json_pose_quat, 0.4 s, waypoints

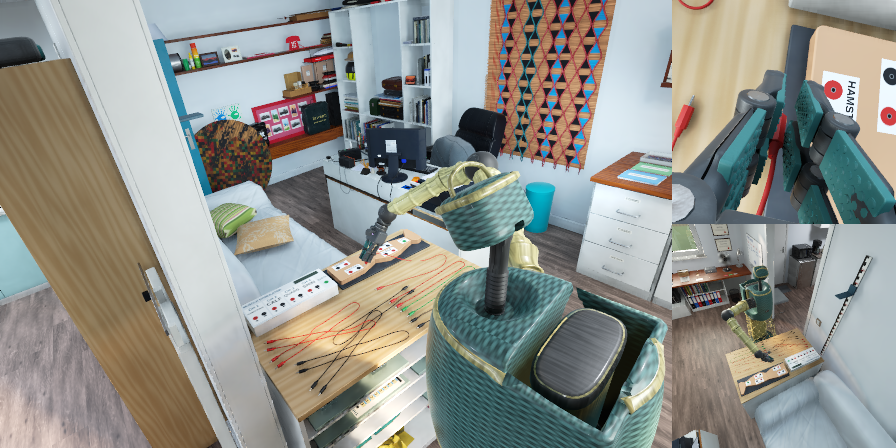R 835 -336 952, 16 56 -81, 96 -27 1, 11. Base. Camera -257 654 1954, 69 -54 -48, -66 -74 -13
{"arm": {"position": [0.835, -0.336, 0.952], "rotation": [0.183, -0.758, -0.576, -0.245], "gripper": 0.011}, "base": [0.000, 0.000, 0.000]}

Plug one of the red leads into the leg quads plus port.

{"arm": {"position": [0.917, -0.335, 0.984], "rotation": [0.036, -0.779, -0.625, -0.046], "gripper": 0.000}, "base": [0.000, 0.000, 0.001]}
